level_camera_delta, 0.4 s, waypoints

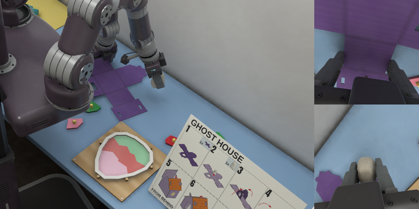R 140 1301 1309, 35 94 6, 16 0 -99, 35. L -84 1386 1473, -15 96 23, -86 0 -52, 89. Base. Camera 1419, 8 74 67, 99 -10 0

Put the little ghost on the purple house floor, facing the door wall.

R480501508500466501490 L500499505475496518492 B500500500
